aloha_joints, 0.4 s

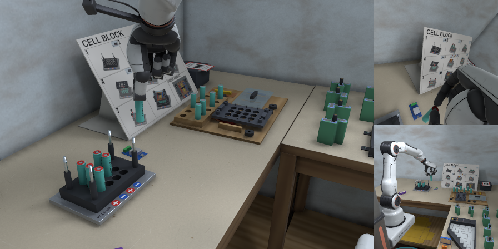R joints -3 7 102 -50 55 59, 672 -45 181, 10 7 -99, 65 -76 1, 2, tips 25 50 155, 25 83 157, 9 64 89, -14 60 80, -31 59 72. Torso joints 395. Base. Camera 173 497 469, 51 -74 -44, -83 -56 0
[-0.049, 0.123, 1.777, -0.872, 0.958, 1.028, 0.01, 0.025, 0.050, 0.155, 0.025, 0.083, 0.157, 0.009, 0.064, 0.089, -0.014, 0.060, 0.080, -0.031, 0.059, 0.072, 0.395, 0.000, 0.000, 0.000]

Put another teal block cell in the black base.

[-0.236, 0.138, 1.823, -0.976, 1.037, 1.239, 0.00, 0.025, 0.057, 0.152, 0.026, 0.076, 0.153, 0.009, 0.063, 0.090, -0.015, 0.060, 0.080, -0.030, 0.059, 0.072, 0.395, 0.000, 0.000, 0.000]
